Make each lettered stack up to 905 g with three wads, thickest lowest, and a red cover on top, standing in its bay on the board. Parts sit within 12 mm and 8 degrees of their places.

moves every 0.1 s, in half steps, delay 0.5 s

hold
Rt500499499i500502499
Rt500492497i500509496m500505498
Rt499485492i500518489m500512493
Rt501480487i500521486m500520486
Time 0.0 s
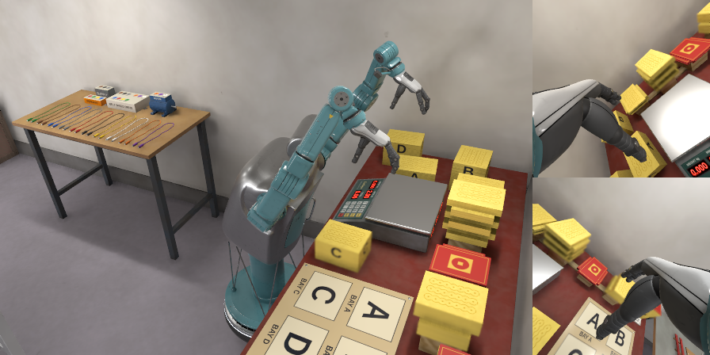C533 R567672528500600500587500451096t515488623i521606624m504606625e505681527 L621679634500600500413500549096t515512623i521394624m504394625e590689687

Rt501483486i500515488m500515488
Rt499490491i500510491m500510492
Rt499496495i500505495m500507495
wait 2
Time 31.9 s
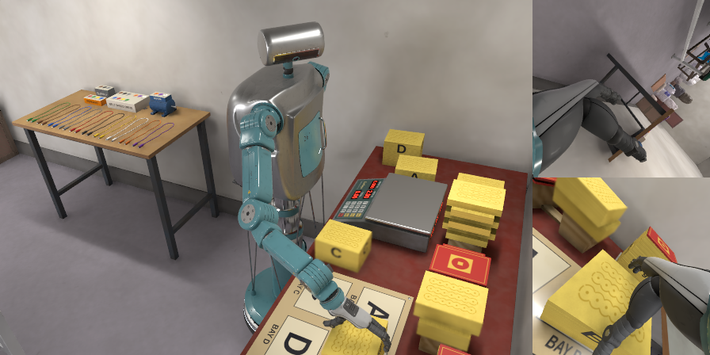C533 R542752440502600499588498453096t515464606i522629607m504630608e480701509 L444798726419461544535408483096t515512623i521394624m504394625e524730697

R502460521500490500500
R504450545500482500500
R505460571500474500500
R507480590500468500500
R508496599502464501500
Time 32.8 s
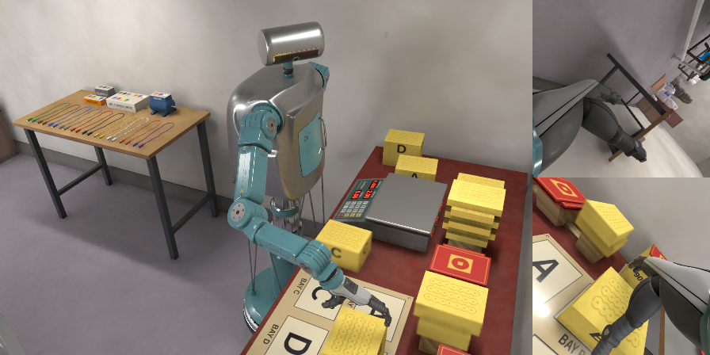C533 R543742452502600499594498466096t516464605i522629607m504630608e472701510 L444798726419461544535408483096t515512623i521394624m504394625e524730697

R510518602502462501500
R508518601502462501500
R508516601502462501500
R508516599501462498500
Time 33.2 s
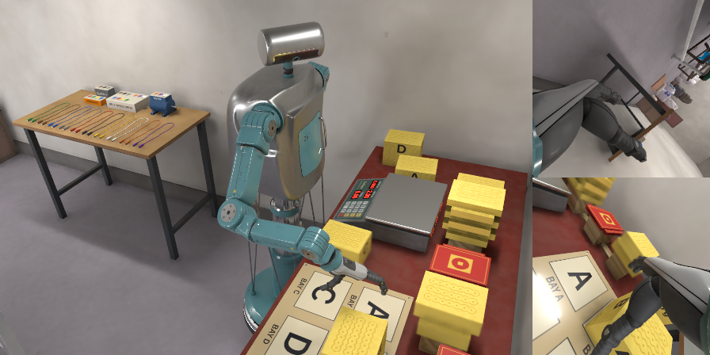C533 R545743476502600500600498497096t516464606i522629607m504630608e463704515 L444798726419461544535408483096t515512623i521394624m504394625e524730697

R508518599501462498500
R508518599502462501500
R508516599502464501500
R510516600500464500500e517522514
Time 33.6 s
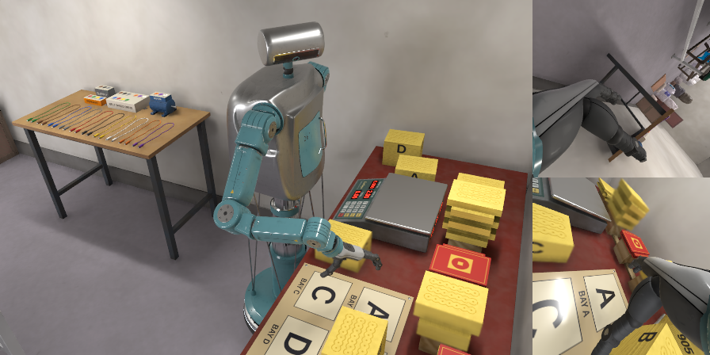C533 R547747498501600500597499525096t516464606i522629607m504630608e460707519 L444798726419461544535408483096t515512623i521394624m504394625e524730697

R510516600500462500500e522524516
R508516599502462501500
R508516599502464501500
R507520597500464500500
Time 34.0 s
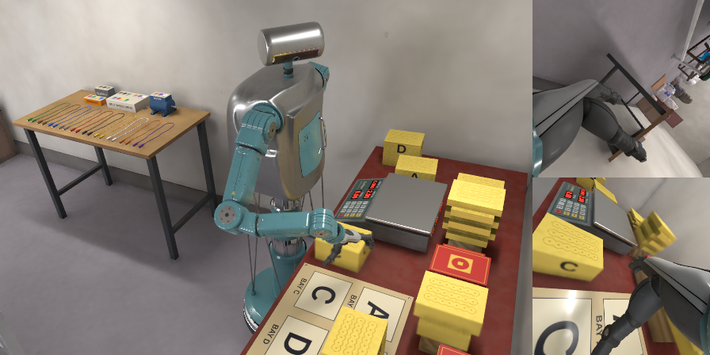C533 R549750519501600501586499550096t516464606i522629607m504630608e460710521 L444798726419461544535408483096t515512623i521394624m504394625e524730697

R507522590500466500500
R506528573500472500500
R504538552502482501500
R502540532502488501500
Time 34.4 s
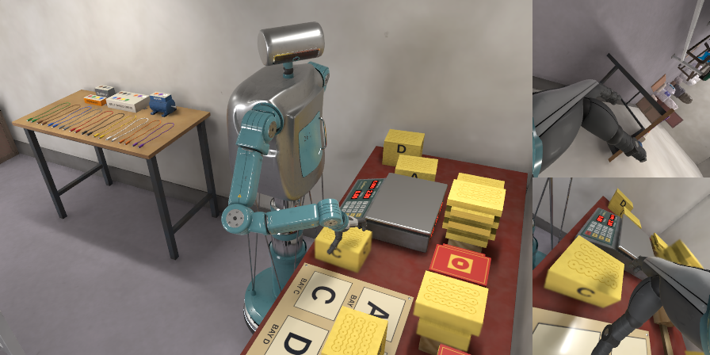C533 R550753538501600501572499570096t516464606i522629607m504630608e464714523 L444798726419461544535408483096t515512623i521394624m504394625e524730697

R501534515
R500522506
R499510502
R500502500
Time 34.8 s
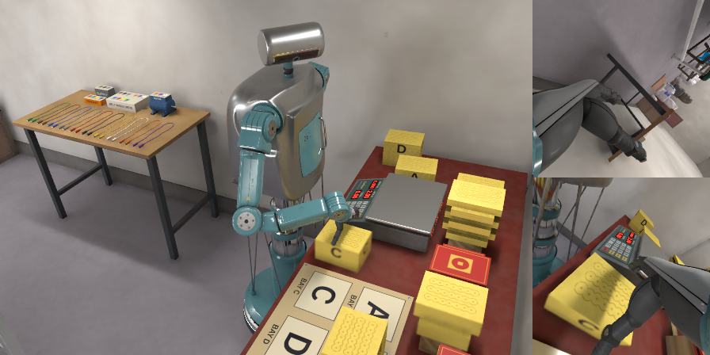C533 R552759555500600501554499584096t516464606i522629607m504630608e470718527 L444798726419461544535408483096t515512623i521394624m504394625e524730697

hold
Rt500500501i499500501m500500501
R501504498t500506507i499494506m500494506
R501512496498500499500t500512510i500489510m500488510
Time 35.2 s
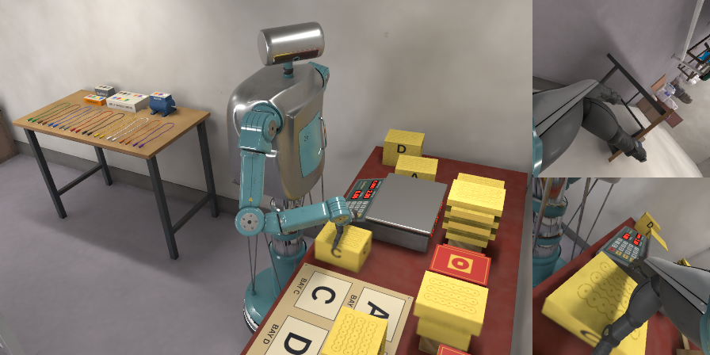C533 R552765559500600501551499586096t516464606i522629607m504630608e472721530 L444798726419461544535408483096t515512623i521394624m504394625e524730697

R499516496t500511509i500487510m500487510
R495512494t500509506i500486509m500487509
R495506494t500502503i500491506m500488508
Rt500499498i500493503m500498499
Rt500501498m500500497
Rt500503500i500494502
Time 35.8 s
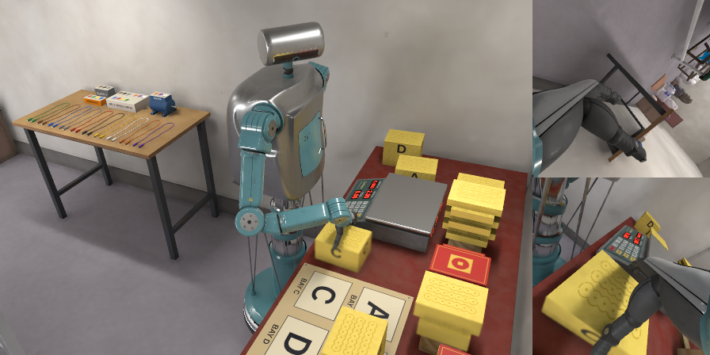C533 R552767558500600501551499586096t515471613i521622614m504622615e472721530 L444798726419461544535408483096t515512623i521394624m504394625e524730697

Rt499503501i500494503m500499500
R498504499i500491504m500497501
Rt498505503i500486506m500492504
Rt499507504i500486506
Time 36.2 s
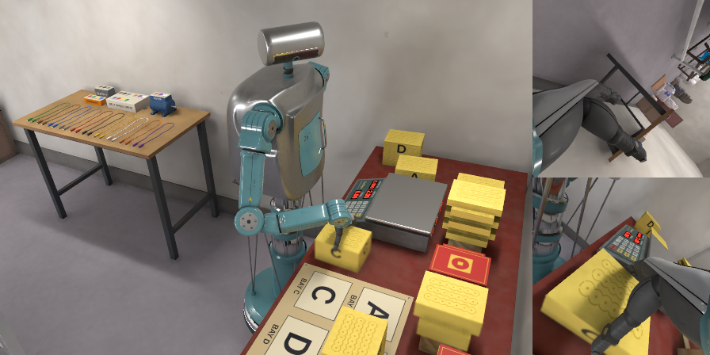C533 R552767558501600501551498586096t516472614i521618617m504617620e471721530 L444798726419461544535408483096t515512623i521394624m504394625e524730697

Rt499509504i500486506
Rt499511505
hold
Rt499513506i499486506m500494502
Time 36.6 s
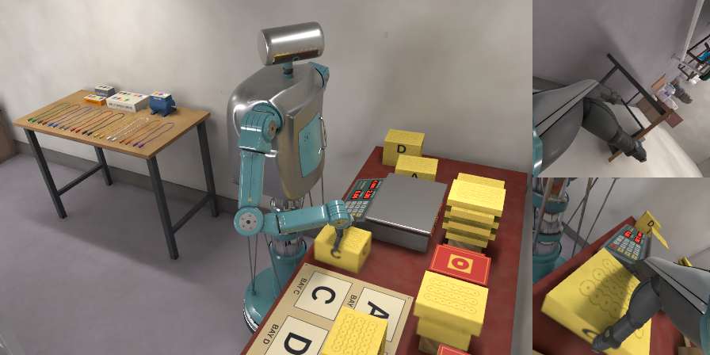C533 R551768557501600501551499586096t516475615i521619617m504618618e471720530 L444798726419461544535408483096t515512623i521394624m504394625e524730697

R499504502
Rt500514505i499484506m500493501
Rt500516506i500483506m500493502
hold
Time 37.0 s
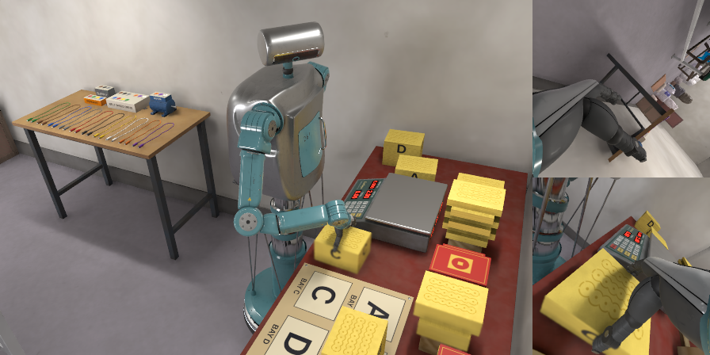C533 R551767557501600501551499586096t515475616i521618618m504617620e471720530 L444798726419461544535408483096t515512623i521394624m504394625e524730697

Rt499517506i500482506m500492502
Rt500518507
Rt500519507i499481507m500491502
Rt500520507i499480507
R495500494508500496500t500522507e490500505
R490490486518500489500
R489476482518502489500t499523508i500478507m500490502
R492464485508504494500
R494452486503512499500t499524508i499477507m500489502
R486446477500524500500
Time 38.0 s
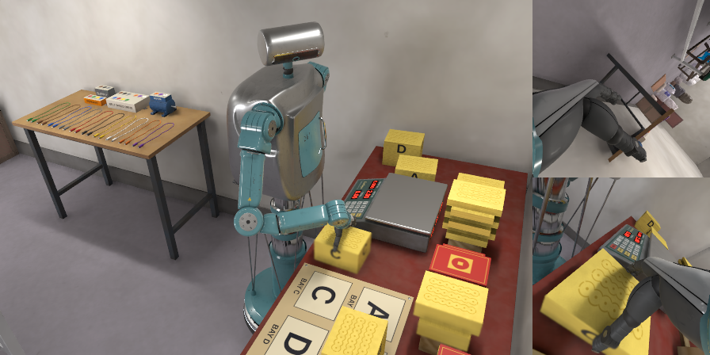C533 R551767557501600502551498586096t516475616i521617618m504616620e470720530 L444798726419461544535408483096t515512623i521394624m504394625e524730697

R481456467500532500500
R479474462500536500500
R479488462501538498500t502525508
R479494462501538498500e449490522
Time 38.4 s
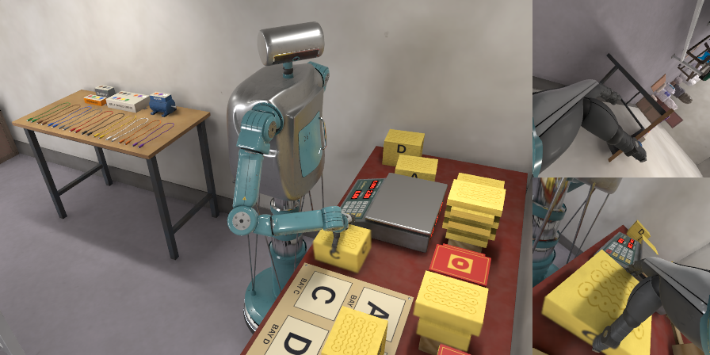C533 R550763555507599511552487585096t515475616i522617618m504616620e466719529 L444798726419461544535408483096t515512623i521394624m504394625e524730697

R479498462500538500500
R479498462500538500500
R481498462500538500500
R479498462500538500500
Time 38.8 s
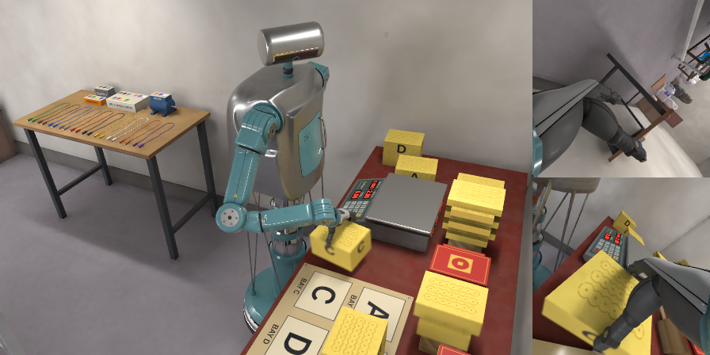C533 R546754547509599509571487569096t515475616i521616618m504616620e454713528 L444798726419461544535408483096t515512623i521394624m504394625e524730697

R479498462498538499500
R479498462498538499500
R481498462500538500500
R481498462500538500500
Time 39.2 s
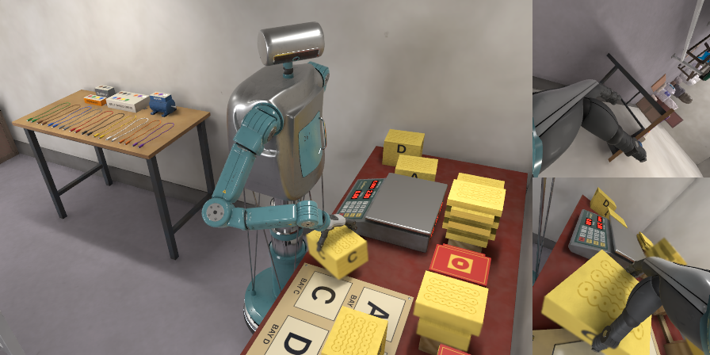C533 R541754539512599506588486546096t516475616i521616618m504616620e445712534 L444798726419461544535408483096t515512623i521394624m504394625e524730697

R479498462500538500500t499525508e489514547
R479498462500538500500
R480498464500538500500
R481498462498538499500
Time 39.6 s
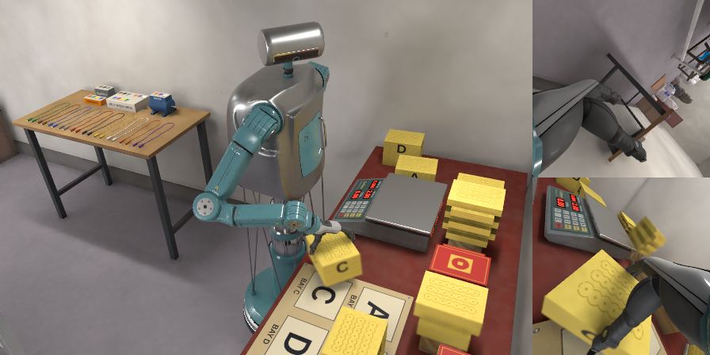C533 R537754530514599503597486519096t516475616i521616618m504616620e438712542 L444798726419461544535408483096t515512623i521394624m504394625e524730697

R479500462498538499500
R479502462500536500500
R482514465499534502500
R486530470499530502500
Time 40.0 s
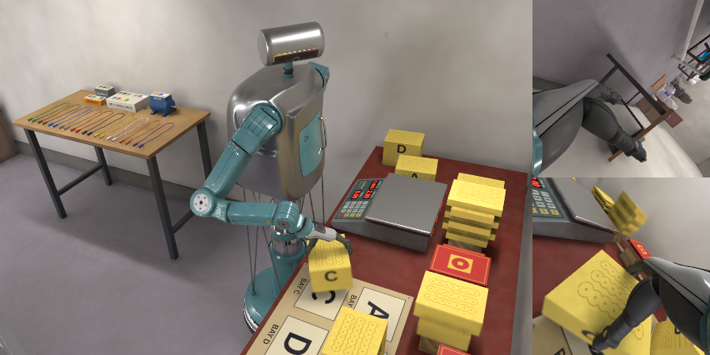C533 R533754522514599499599486491096t516475616i521616618m504616620e437715552 L444798726419461544535408483096t515512623i521394624m504394625e524730697

R491538482498520499500
R496532492498510499500
R504526493504502508500
R516520490511500518500
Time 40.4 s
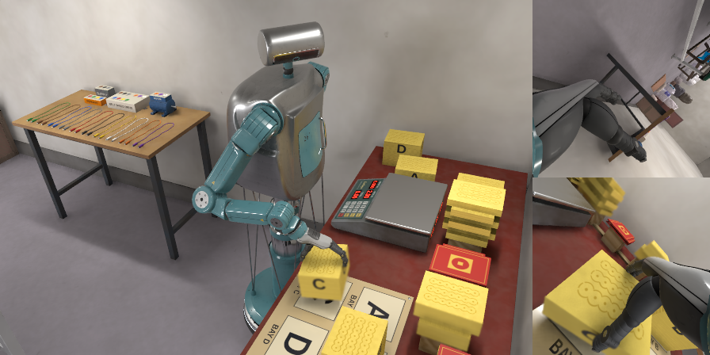C533 R528755514513599495592486465096t516475616i521616618m504616620e438718560 L444798726419461544535408483096t515512623i521394624m504394625e524730697

R518510491510500520500
hold
R500500500
hold
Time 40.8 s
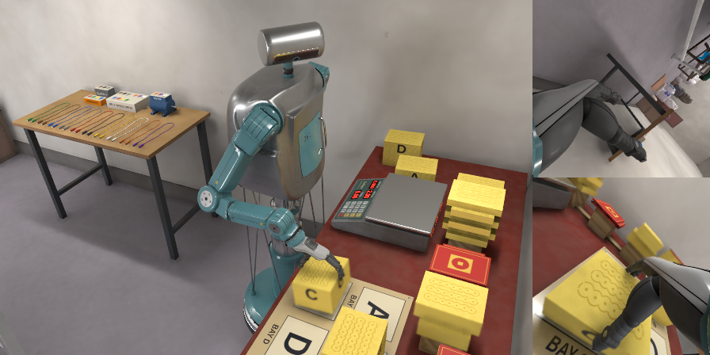C533 R526763510512599493587487453096t515475616i521617618m504616620e441721563 L444798726419461544535408483096t515512623i521394624m504394625e524730697

Ri500479507m501491502
R500500500t498511505i500490504m500495501
Rt500499500i499500500m499500500
Rt498499499i500501499m500501499
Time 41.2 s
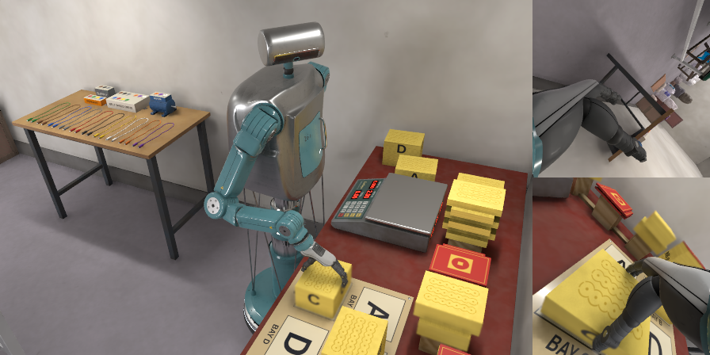C533 R529765509501600499588499453096t515475616i521617618m504616620e446723558 L444798726419461544535408483096t515512623i521394624m504394625e524730697

Rt502499499i500501499m500502499
R500500500t501498498i500501499m500502498
Rt500497497i500502498m500503497
Rt498492492i500509492m500509492
